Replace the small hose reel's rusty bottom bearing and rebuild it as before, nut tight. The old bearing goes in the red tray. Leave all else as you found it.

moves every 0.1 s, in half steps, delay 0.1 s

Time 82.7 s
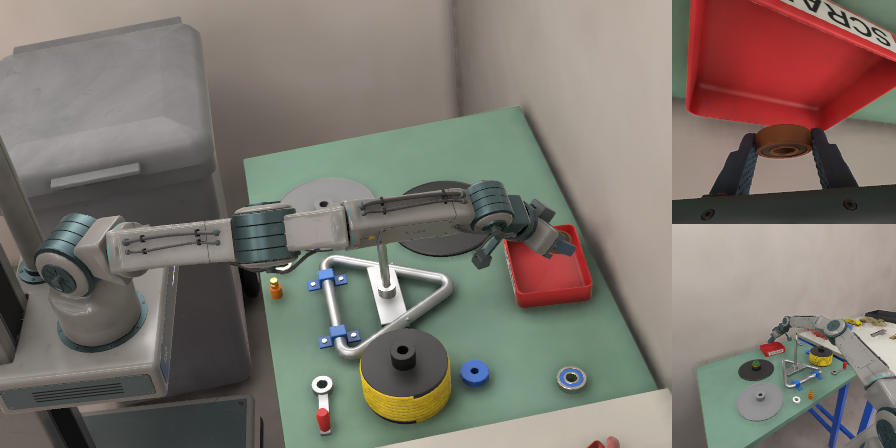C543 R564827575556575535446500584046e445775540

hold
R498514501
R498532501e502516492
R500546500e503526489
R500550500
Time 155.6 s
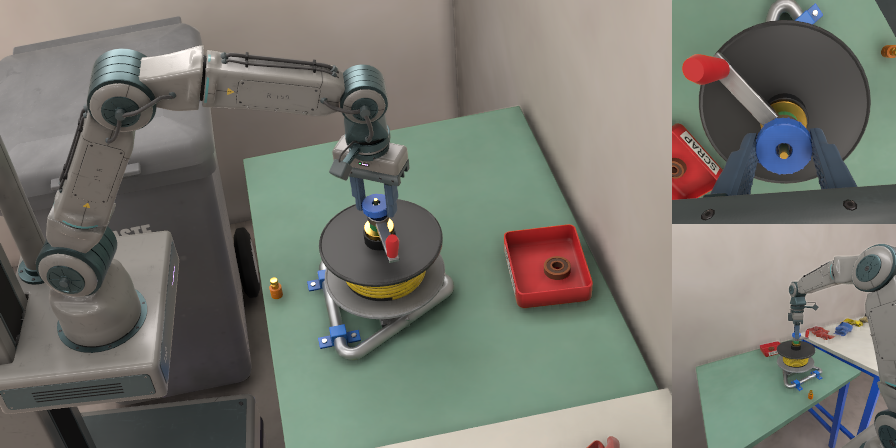C543 R487791565499600500409500542044e401716561

R500500500500544500490
R500500500500582500500
R500500500500602500500
R500500500500606500500
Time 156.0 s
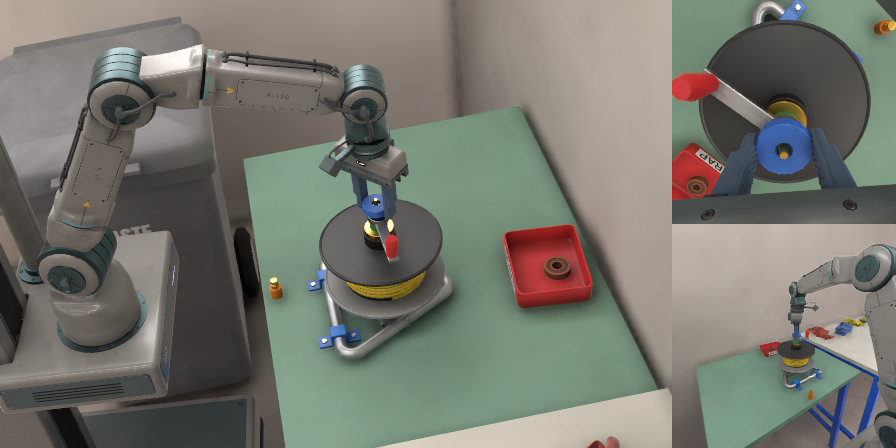C543 R486791565499600500427500568044e401716563

R500500500500606500500
R500500500500606500500
R500502500500606500500
R500502500500606500500
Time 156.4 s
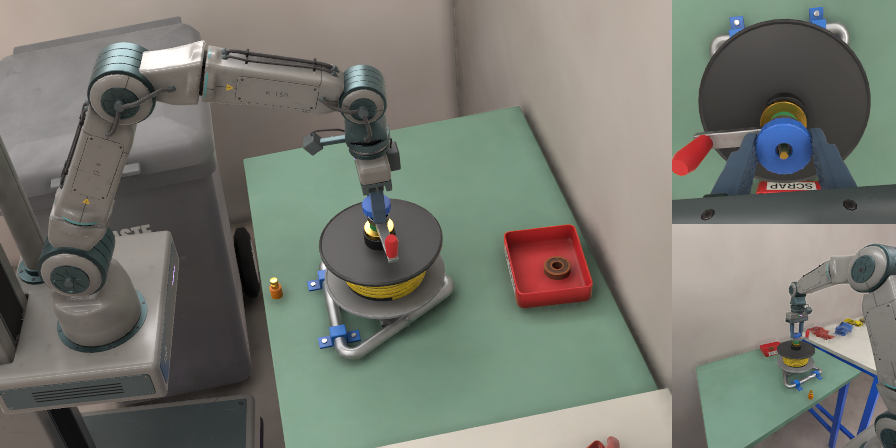C543 R486791565500600500496500600044e401716566

R500502500500606500500
R500502500500606500500
R500502500500606500500
R500502500500606500500
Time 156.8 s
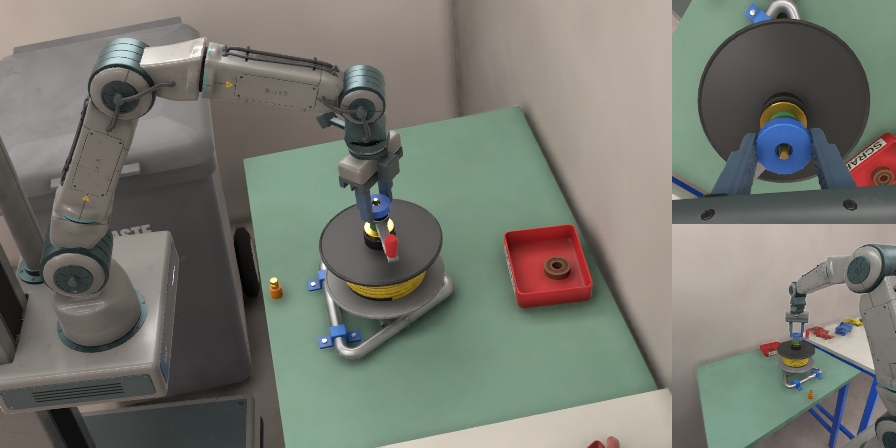C543 R486791565500600500568500574044e401716569

R500502500500606500500
R500502500500606500500
R500502500500606500500
R500502500500608500500
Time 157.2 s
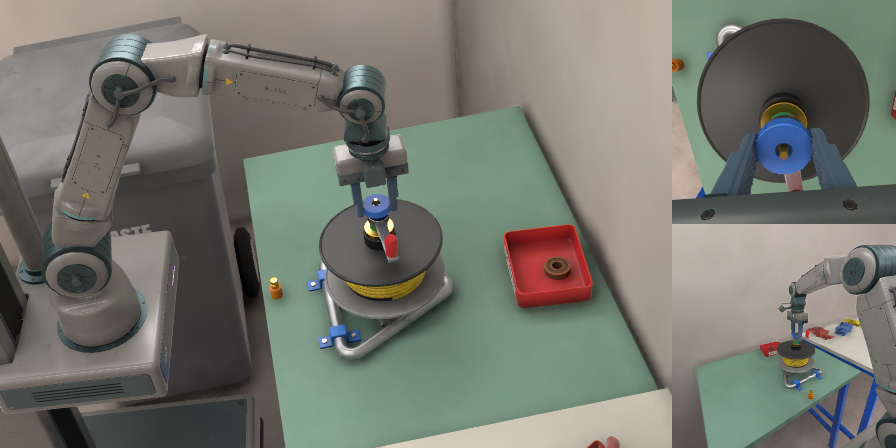C543 R487791565500600500600500504044e401716572

R500502500500608500500
R500502500500606500500
R500502500500606500500
R500502500500606500500
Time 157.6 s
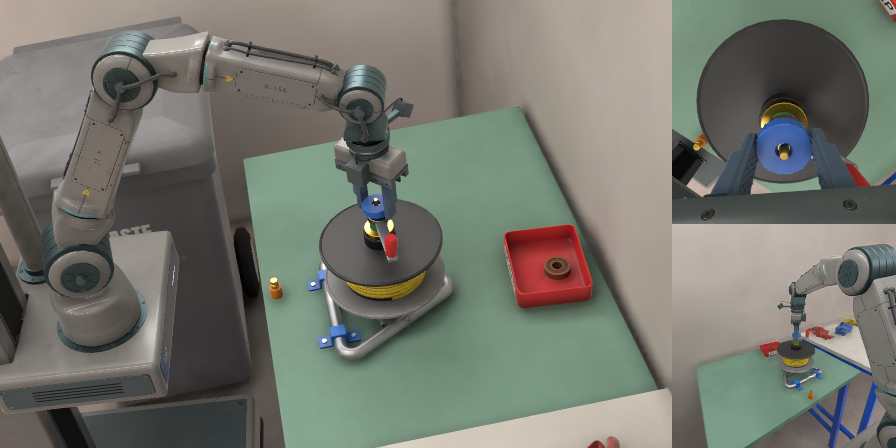C543 R487791565500600500573500432044e401717575

R500502500500606500500
R498502501500598500500
R498502501500562500500
R498502501500524500500
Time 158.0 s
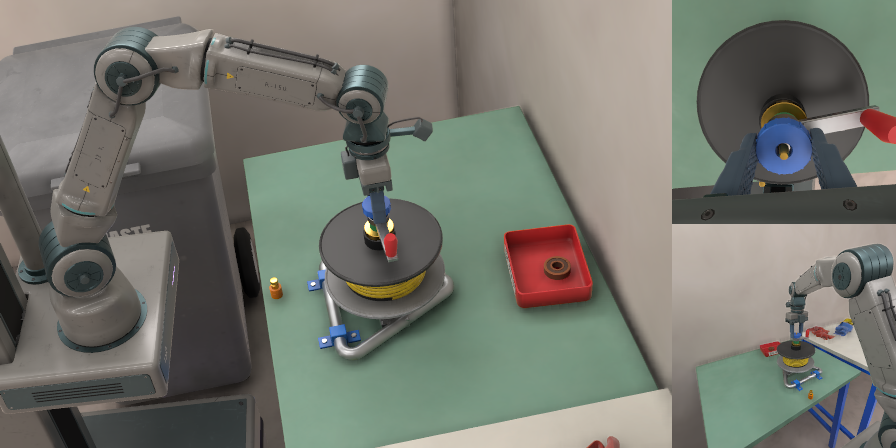C543 R487791565500600500506500400044e402717579

hold
hold
R500500500500500500500
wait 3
R500500500500500500514
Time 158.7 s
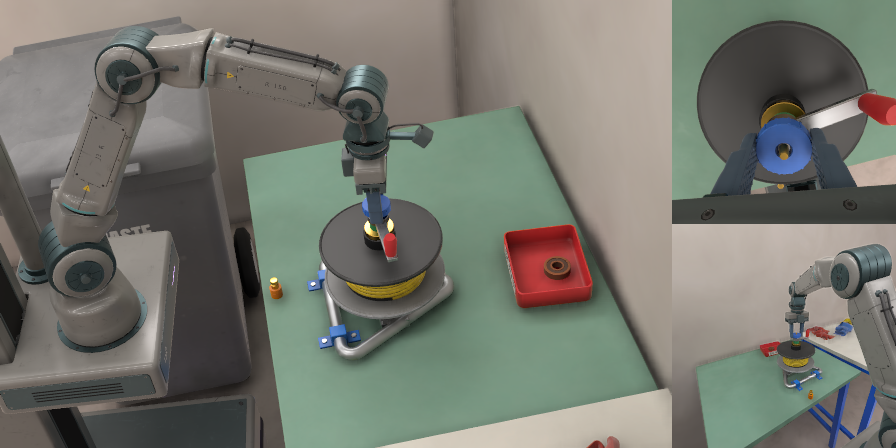C543 R487791565500600500494500400044e402718579

hold
hold
hold
R500500500500496500500
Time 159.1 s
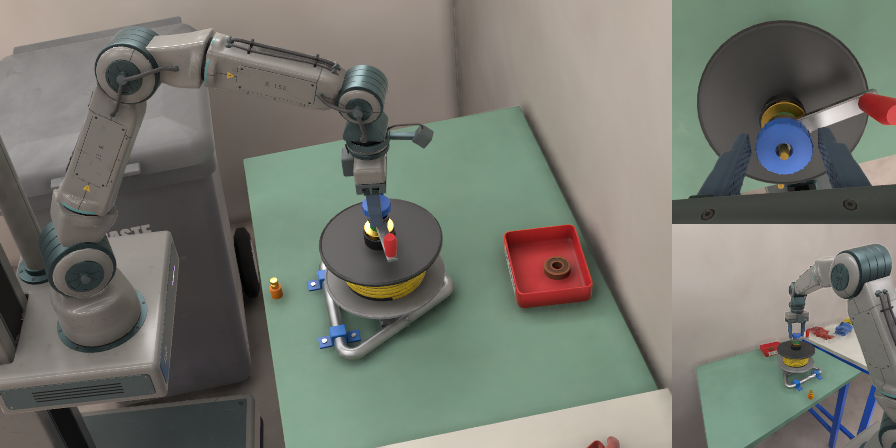C543 R487791565499600500494500400058e402718579

R500500500500462500500
R500500500500422500500
R500500500500400500500
R500500500500394500500
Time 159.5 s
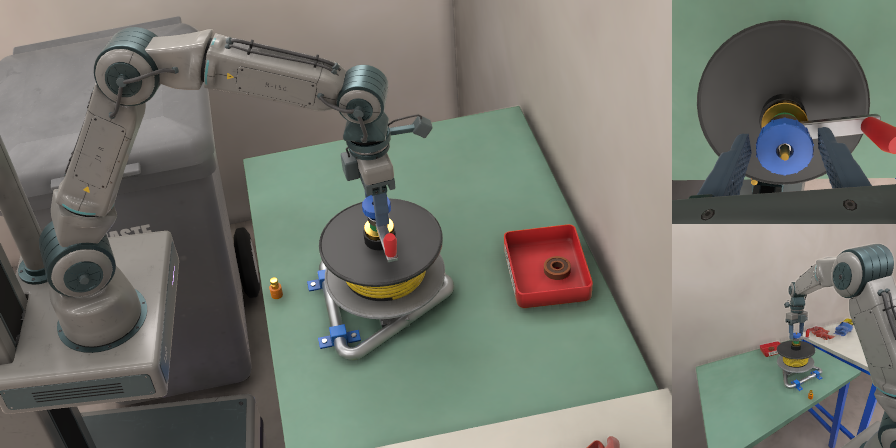C543 R487791565499600500532500405058e402717578

R500500500501394502500
R499500498501394502500
R500500500502394499500
R498500501502394499500
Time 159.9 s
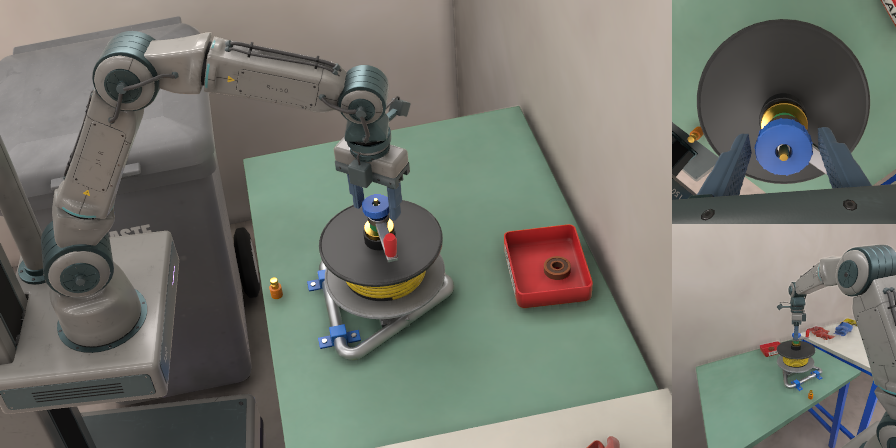C543 R487791565499600500585501447058e402717574

R498500501500394500500
R500500500500394500500
R500500500500394500500
R499498498500394500500
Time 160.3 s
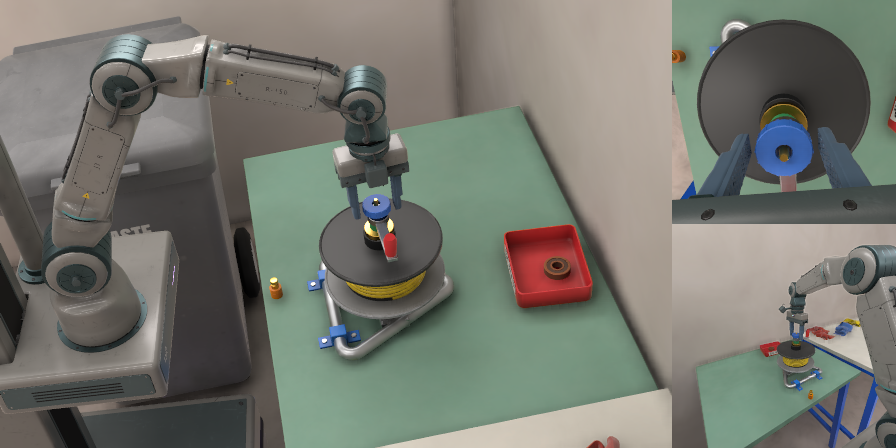C543 R486791565499600500595501532058e401716571

R500498500500394500500
R500500500500396500500
R502500499500394500500
R500500500500394500500
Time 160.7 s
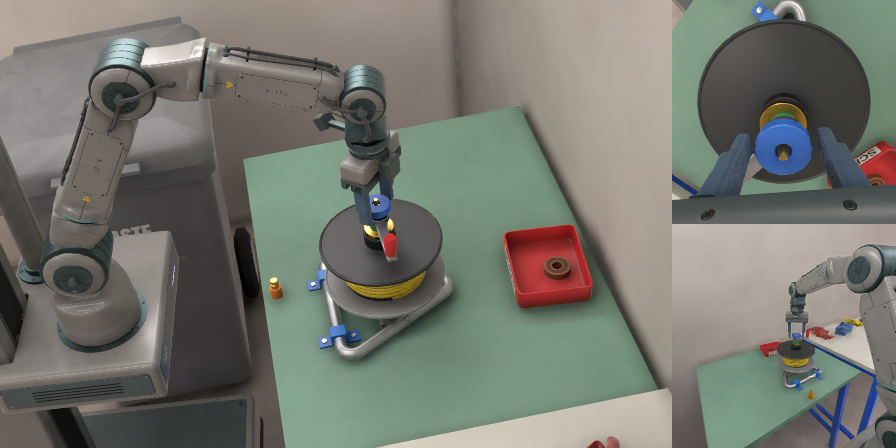C543 R486791565499600500545501589058e401716568

R499500498500394500500
R499500498500394500500
R500500500500394500500
R500500500500394500500
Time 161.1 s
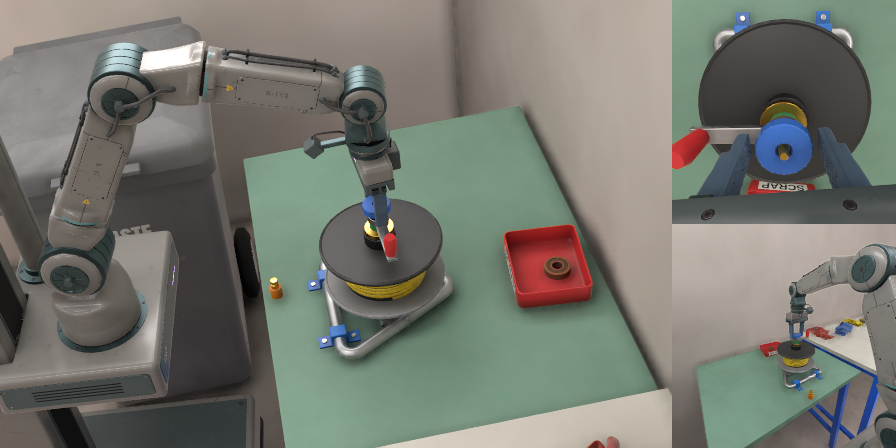C543 R486791565499600500468500595058e401716565

R500500500500394500500
R500500500500398500500
R500500500500430500500
R500500500500470500500
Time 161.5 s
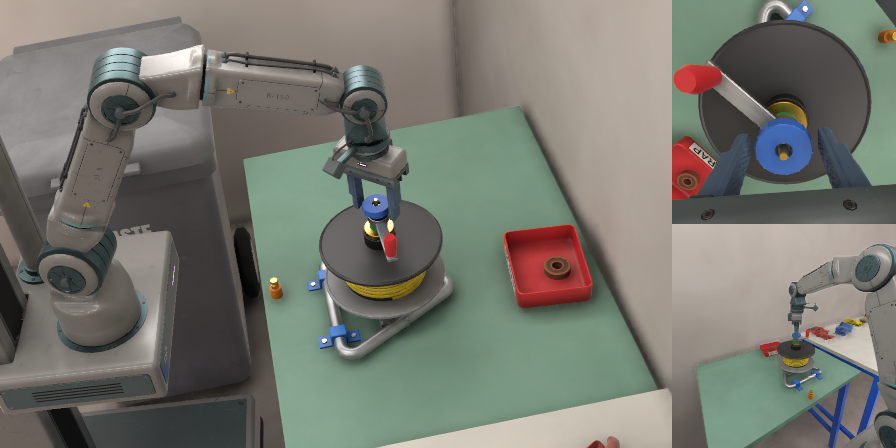C543 R486791565499600500412500548058e401716562

hold
hold
R500500500500502500460
R500500500500502500460
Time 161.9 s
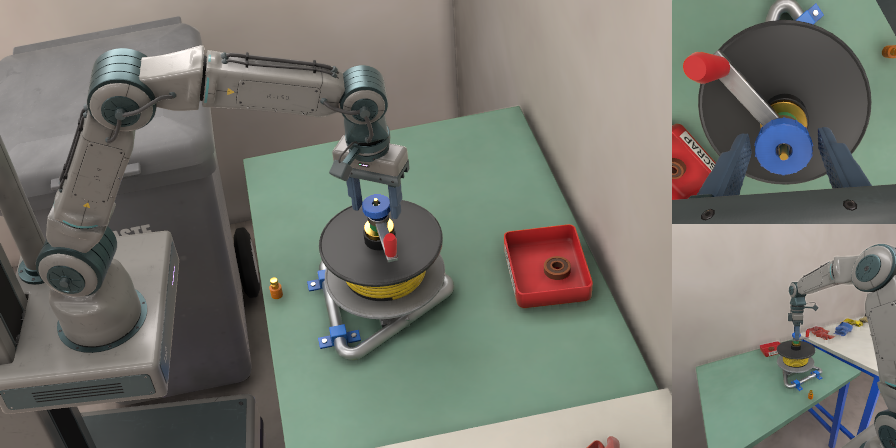C543 R486791565499600499409500542052e401716562

R500500500500500500490
R500500500500500500490
R500500500500502500490
R500500500500536500500
R500500500500578500500
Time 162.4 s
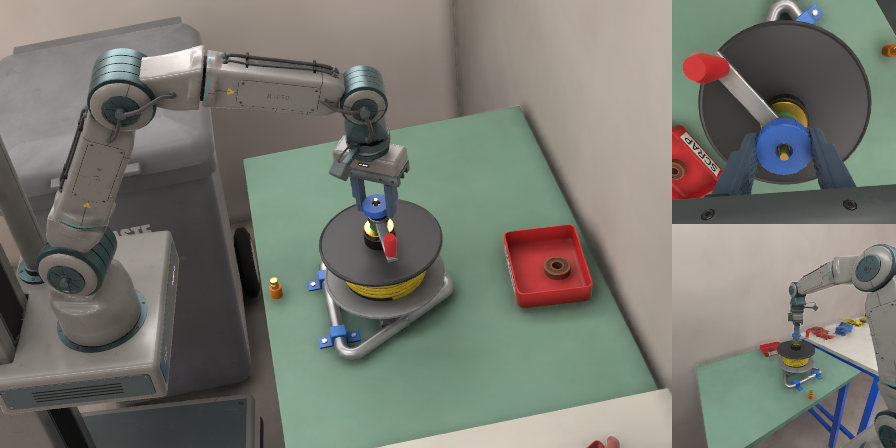C543 R487791565499600499411500546043e401716562

R500500500500600500500
R500500500500604500500
R500500500500606500500
R500500500500606500500
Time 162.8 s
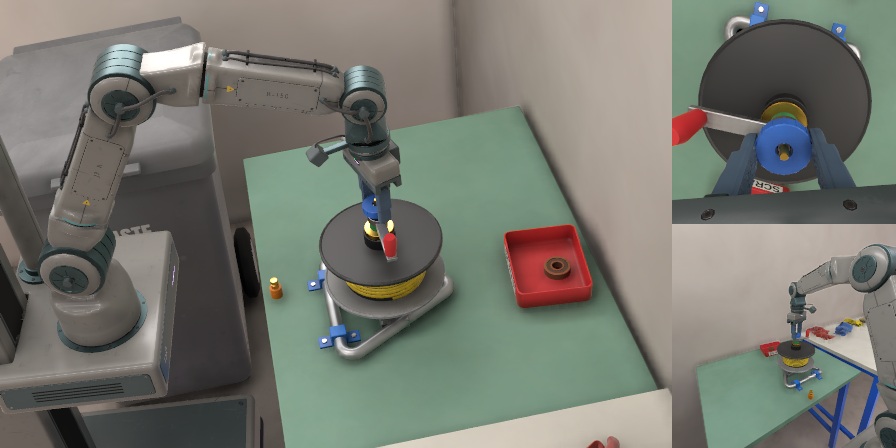C543 R486791565499600500464500593043e401716564

R500500500500606500500
R500500500500606500500
R500500500500606500500
R500500500500606500500
